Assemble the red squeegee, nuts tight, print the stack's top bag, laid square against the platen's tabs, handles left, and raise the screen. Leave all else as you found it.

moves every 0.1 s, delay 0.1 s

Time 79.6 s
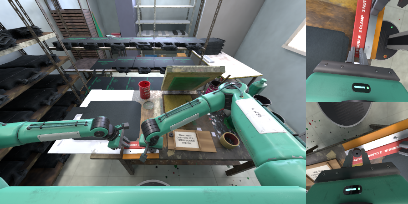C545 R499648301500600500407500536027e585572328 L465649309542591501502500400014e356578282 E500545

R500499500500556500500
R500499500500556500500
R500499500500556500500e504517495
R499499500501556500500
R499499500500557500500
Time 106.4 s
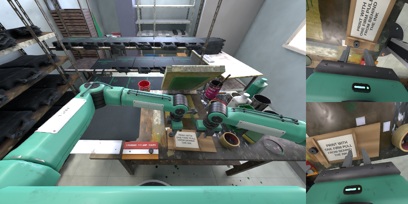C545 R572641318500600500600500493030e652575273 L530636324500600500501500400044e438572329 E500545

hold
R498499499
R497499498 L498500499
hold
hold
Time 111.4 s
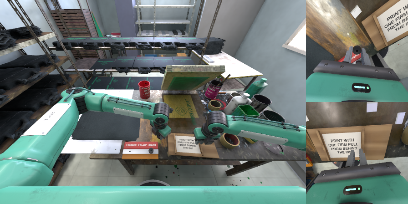C545 R561642310494600505598505518014e649578278 L506640316500600501579500439027e411579324 E500545

R441498499509461508500 L459500483499448501500
R442498499509461508500e472512536 L459500483500448501500e461510481
R442498498508462508500 L459499483500448500500e460507479
R441497498508462508500 L460499483500449500500
R441497497508461508500 L460501484499448500500
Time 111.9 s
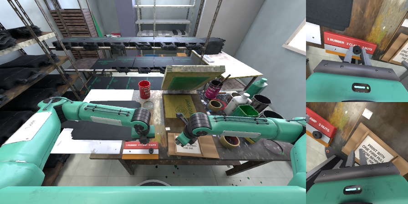C545 R531641309475596509562509578014e634585296 L485640307500600500596500527027e390584314 E500545

R443497498508462508500 L461503484499449500500
R448499497508464508500 L466506486500456500500
R455503497507468507500 L475508489500465501500e475506478
R473512498505481504500 L487506494500480501500
R489520499502493502500 L496502498500492500500
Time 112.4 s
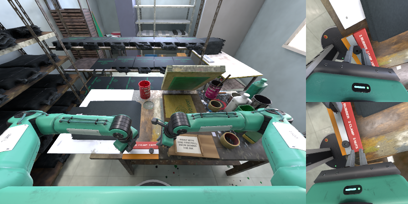C545 R504641309460592500503501600014e619589308 L468643301500600499550501587027e376589301 E500545

R499520499
R501515499 L501499499
R500511499
R500511499
R500511499e499502500
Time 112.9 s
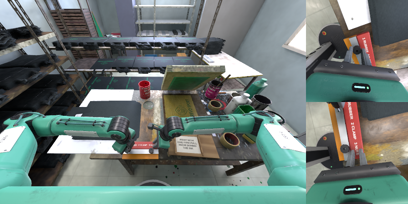C545 R503649309459591500500500600014e618593307 L468644301500600500547500588027e375589301 E500545

hold
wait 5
L500499500
hold
hold
L502500499
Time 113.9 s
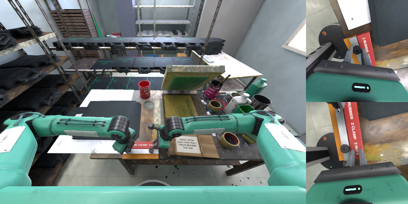C545 R503648309458591500500500600014e618592308 L468644301500600500548500588027e375589301 E500545

L503501497
L503501497
hold
hold
hold
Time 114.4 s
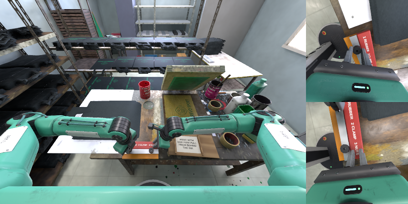C545 R503648309458591500500500600014e618592308 L469644300500600500548500588027e376590302 E500545

L500501499501500501500
L499503499
L499505499
L500505500
L500503500
hold
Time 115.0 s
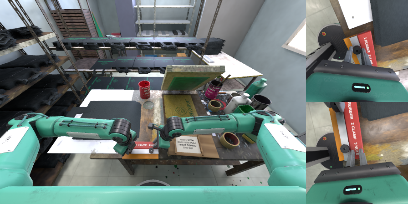C545 R503648309458591500500500600014e618592308 L469646300499600500548500588027e377591302 E500545

hold
hold
L500501500
L500501500500504500500
L500501500500523500500
L500501500500543500500e500487506
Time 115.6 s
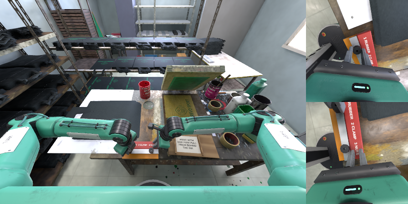C545 R503648309458591500500500600014e618592308 L469647300499600501558500581027e376590302 E500545

L500501500500554500500
L500501500500556500500
L501501500500557500500e502483508
L501501500500557500500
L501501500500557500500
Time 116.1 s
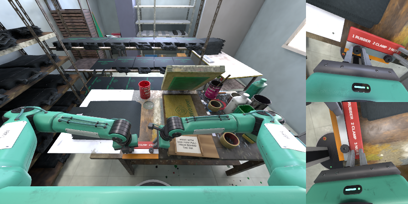C545 R503649309458591500500500600014e618592308 L469647300500600500599500486027e377582306 E500545

L501500500500556500500
L501500500500557500500e503482508
L501500500500557500500
L501500500500557500500
L501500500501557500500e505484507
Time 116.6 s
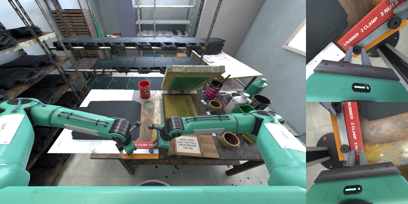C545 R503648309458591500500500600014e618592308 L468647300500600500550500413027e378574309 E500545

L501500499501557500500
L501500499500557500500
L501500499500557499500e506483506
L501500499500557499500
L501500499500557499500
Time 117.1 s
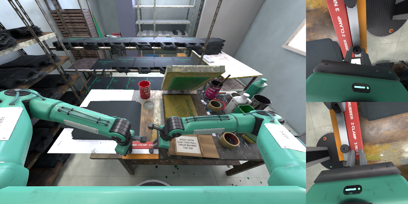C545 R503648309458591500500500600014e618592308 L468647300500600499453499412027e381565312 E500545

L501500499500557500500
L501500499500557500500e509484507
L501500499500557499500
L501500498500556499500e508480506
L501500498500556499500
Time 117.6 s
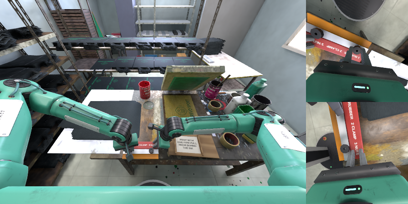C545 R503649309458591500500500600014e618592308 L469647300499600499400499494027e385556315 E500545

L501500498500557499500
L500500498500557499500
L500500498500556499500
L500500499500556500500
L500500499499557500500
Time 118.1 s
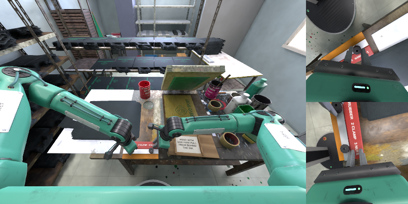C545 R503648309458591500500500600014e618592308 L469647300499600500442499582027e390548318 E500545

L500500499499553500500e512481504
L500500499500534500500
hold
hold
L500500499499500500500
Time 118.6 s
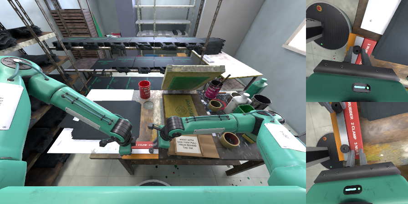C545 R503648309458591500500500600014e618592308 L469646300499600500489500599027e393542319 E500545

hold
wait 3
L500500499500500500511
hold
hold
hold
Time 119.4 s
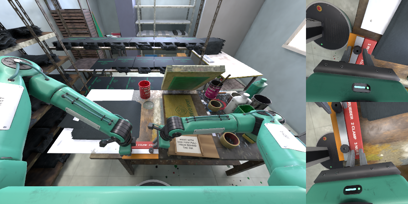C545 R503648309458591500500500600014e618592308 L469646300499600500489500599038e393542319 E500545

L500500500500488500500
L500500500500466500500
L499500500500450500500
L499500500500445500500
L500500499500444500500
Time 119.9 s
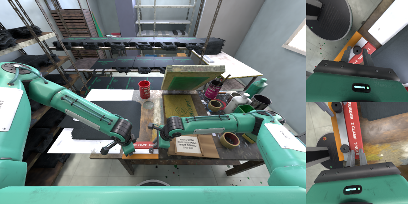C545 R503648309458591500500500600014e618592308 L469647300499600500427500568038e389548317 E500545

L500500499500444500500e490515496
L500500500500444500500
L500500500500444500500
L500500499500444500500
L500499500500444500500
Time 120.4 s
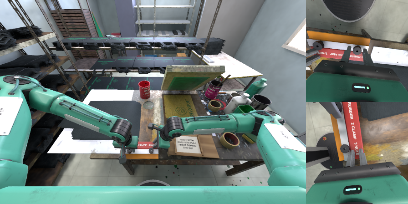C545 R503649309458591500500500600014e618592308 L469647300500600499401500484038e384558315 E500545

L500499500500444500500e494514495
L501500500500444500500
L500500500500444500500
L500500500500444500500
L500500499500444500500
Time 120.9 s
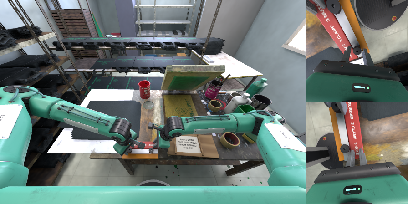C545 R503648309458591500500500600014e618592308 L469646300501600500461500408038e380566312 E500545

L500500499500444500500e497514495
L500500500500445500500
L500500500500444500500
L500500500500444500500
L500500500500444500500e497516494
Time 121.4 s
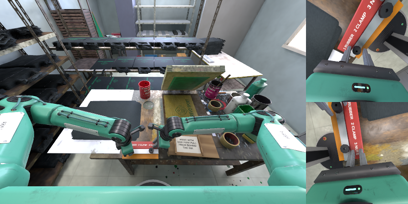C545 R503648309458591500500500600014e618592308 L469647300500600501565500424038e378575308 E500545

L500500500500444500500
L500500500500444500500e497515494
L500500499500444500500
L500500500500444500500e498515494
L500500500500444499500
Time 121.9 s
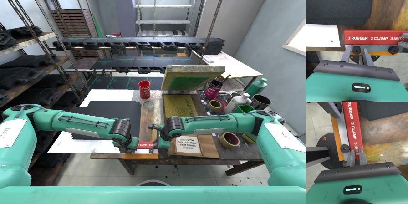C545 R503648309458591500500500600014e618592308 L469647300500600501600500504038e377583305 E500545

L500499500500444500500e499514494
L500500499500444500500
L500500500500444500500
L500500500500456500500e499511495
L500501500500478500500
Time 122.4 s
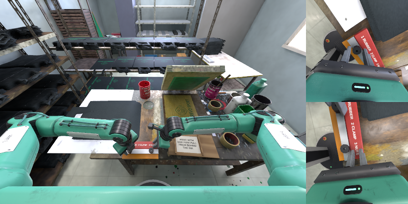C545 R503648309458591500500500600014e618592308 L469647300499600500554500584038e377591302 E500545

L500501500500494500500
hold
hold
L500500499500500500462
hold
hold
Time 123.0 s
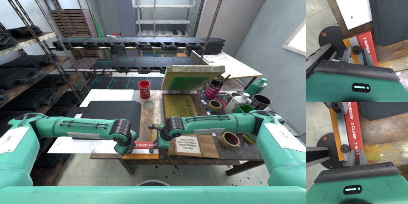C545 R503648309458591500500500600014e618592308 L468647300499600500549500587027e376591302 E500545

L500500500
L500500500500504500500
L500500500500523500500
L500500500500543500500
L500500500500554500500e500484507
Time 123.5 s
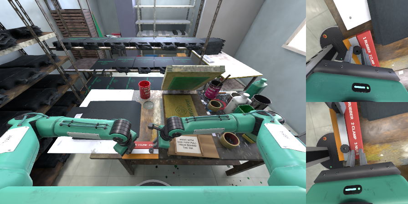C545 R503648309458591500500500600014e618592308 L468647300499600500574500568027e376589303 E500545

L500500500500556500500
L500500500500556500500
L500500500500556499500e502482507
L500500500500556499500
L501500500500556500500
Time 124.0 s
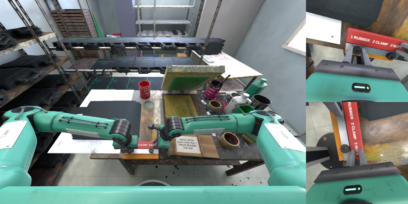C545 R503648309458591500500500600014e618592308 L468647300500600500599500484027e377580307 E500545

L501500500501556499500
L501500500500556499500e502483506
L501500500500556500500
L501500500500556500500
L501500500500556500500e505484507
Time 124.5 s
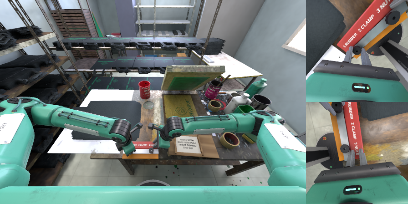C545 R503649309458591500500500600014e618592308 L468647300500600500539500408027e379572310 E500545

L501500500500557500500
L501500499500556499500
L501500499500556499500e507483506
L501500499500556500500
L501500499500556500500
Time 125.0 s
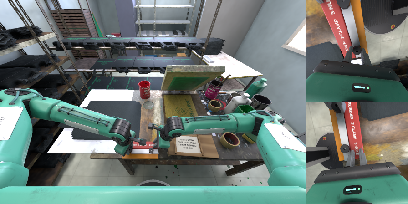C545 R503648309458591500500500600014e618592308 L468647300500600499435500424027e382563313 E500545

L501500499500556499500
L500500499500556500500
L500500499500556500500e510483506
L500500499500556499500
L500500499500556500500
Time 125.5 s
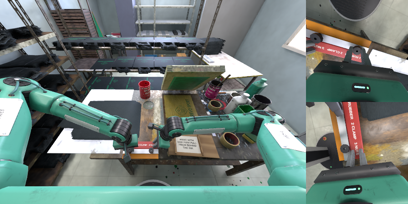C545 R503648309458591500500500600014e618592308 L468647300500600499400500505027e386555316 E500545

L500500499500557500500e512481506
L500500499500556499500
L500500499500556500500
L500499499500556500500
L500499499500552500500
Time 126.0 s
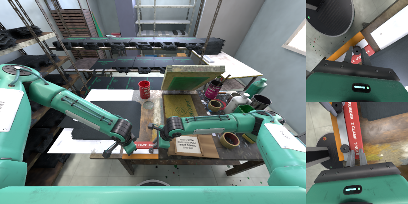C545 R503648309458591500500500600014e618592308 L468647300499600500452500588027e391545318 E500545

L500499499500533500500
L500499499500513500500
hold
hold
L499499499500500500511
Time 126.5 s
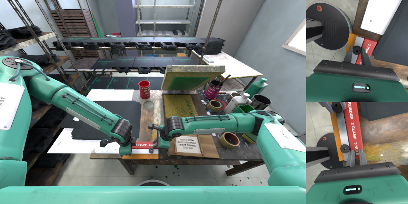C545 R503648309458591500500500600014e618592308 L469647300499600500489500599027e393542319 E500545

hold
L500499500
hold
L500500500500496500500
L500500500500478500500
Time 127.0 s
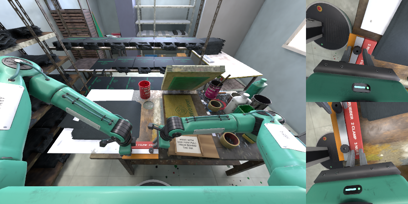C545 R503648309458591500500500600014e618592308 L468647300499600500489500599038e393543319 E500545

L500500500500457500500
L500500500500446500500
L500500500500444500500e489516496
L500500500500444500500
L500500499500444500500
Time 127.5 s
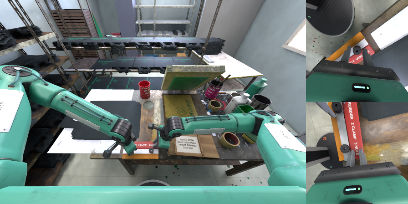C545 R503648309458591500500500600014e618592308 L469647300499600499420500561038e388551317 E500545

L500500499500444500500
L500500500500444500500
L500500500500444500500e492515495
L500500500500444500500
L500500500500444500500
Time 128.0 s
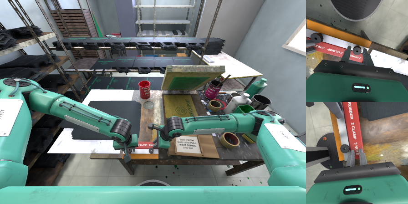C545 R503648309458591500500500600014e618592308 L469647300500600499406500465038e383560314 E500545

L500500499500445500500
L500500499500444500500e494514495
L500500499500444500500
L500500500500444500500
L500500500499444500500
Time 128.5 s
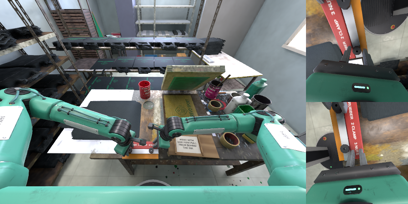C545 R503648309458591500500500600014e618592308 L468647300501600500480500402038e379569311 E500545

L500500500499444500500
L500500500500444500500e497514495
L500500500500444500500
L500499500500445500500
L500500500500445500500
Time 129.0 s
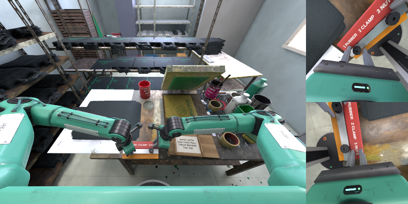C545 R503648309458591500500500600014e618592308 L468647300501600500579500438038e377577307 E500545

L500500499500444500500e498515494
L500500499499444500500
L500500500500444500500
L500500500500444500500e499515494
L500500500500444500500
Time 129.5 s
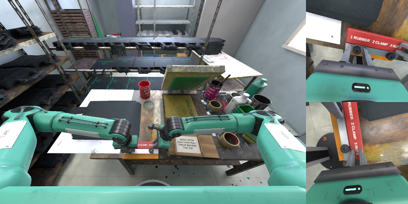C545 R503648309458591500500500600014e618592308 L468647300500600501597500524038e376586304 E500545

L500499500500444500500
L500500499500447500500e500514493
L500500499500466500500
hold
L500501500
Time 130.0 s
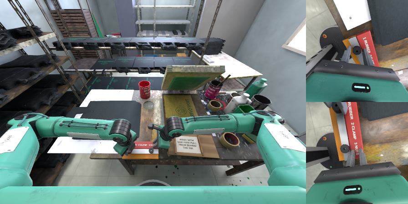C545 R503649309458591500500500600014e618592308 L468647300499600500550500587038e376591301 E500545

hold
L500500500500500500462
hold
hold
hold
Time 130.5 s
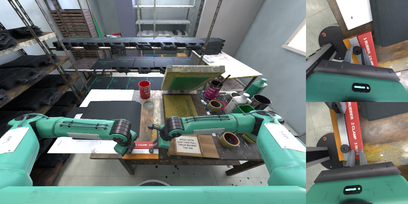C545 R503649309458591500500500600014e618592308 L468648300499600500550500587027e376591301 E500545

L500500500500512500500
L501500500500534500500
L501500500500550500500
L501499500500555500500e502483509
L501499499500556500500
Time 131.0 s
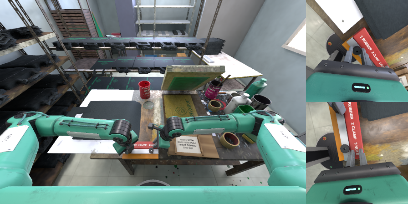C545 R503649309458591500500500600014e618592308 L468648300500600500586500552027e377587304 E500545

L501499499500556500500
L501499499500556500500e500482508
L501499499500556499500
L501499499500556499500
L501499499500556499500e502483506
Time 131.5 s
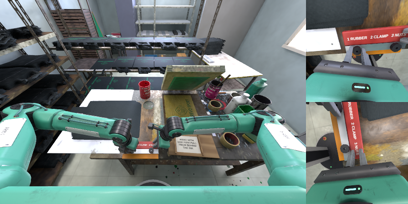C545 R503648309458591500500500600014e618592308 L468648300500600500589500455027e377578307 E500545

L501499499500556499500
L501499499500557499500
L501499499500556499500e504483506
L501499499500556499500
L501499499500556500500
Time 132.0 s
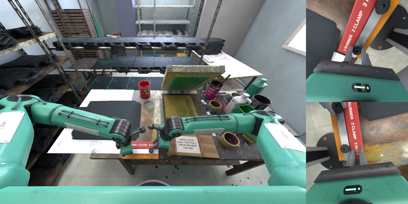C545 R503648309458591500500500600014e618592308 L469648300500600500510500400027e380569311 E500545

L500499499500556500500
L500499499500556499500e505482505
L500499499500556500500
L500499499500556500500
L500499499500556500500
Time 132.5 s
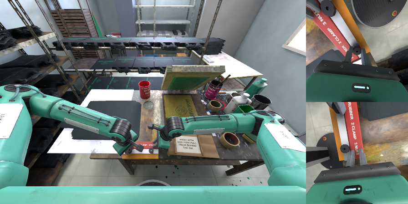C545 R503648309458591500500500600014e618592308 L468648300500600499421500439027e383561314 E500545

L500499499500557500500e510482506
L500499499500556500500
L500499499500556500500
L500499499500556500500
L500499499500556500500e511479506
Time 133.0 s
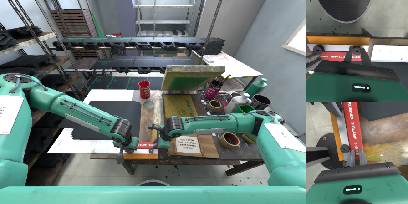C545 R503648309458591500500500600014e618592308 L468648300499600499406500535027e387552317 E500545

L500499499500556500500
L500499499500556500500
L500499499500556500500
L500499499500544500500
L500499499500523500500
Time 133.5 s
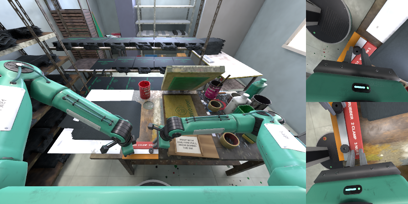C545 R503649309458591500500500600014e618592308 L468648300499600500478500598027e393543319 E500545

hold
hold
hold
L500499500500500500511
hold
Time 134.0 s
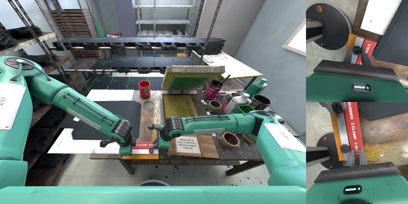C545 R503649309458591500500500600014e618592308 L468648300499600500490500599038e394543319 E500545

hold
hold
L500500500500487500500
L500500499500466500500
L500500499500450500500
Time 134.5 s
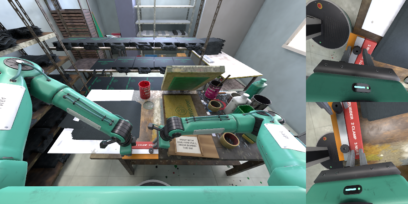C545 R503649309458591500500500600014e618592308 L468648300499600500468500595038e392545319 E500545

L500500500500445500500
L500500500500444500500
L500500500500444500500e489516495
L500499500500444500500
L500499499500445500500
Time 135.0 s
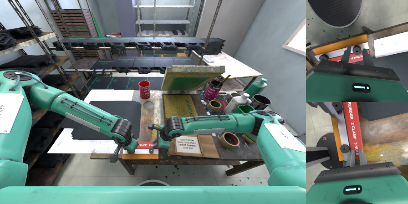C545 R503648309458591500500500600014e618592308 L468647300500600499403500524038e386554316 E500545

L500500499500444500500
L500500500500444500500
L500500500500444500500e494514495
L500500500500444500500
L501500500500444500500
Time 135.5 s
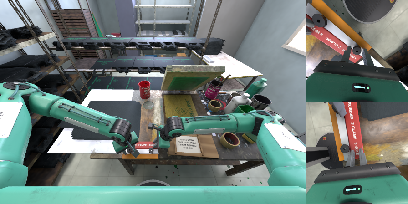C545 R503648309458591500500500600014e618592308 L468647300501600499428500431038e382562313 E500545

L500500499500444501500
L500500499500444501500
L500500500500444500500e495515494
L500500500500444500500
L500500500500444500500
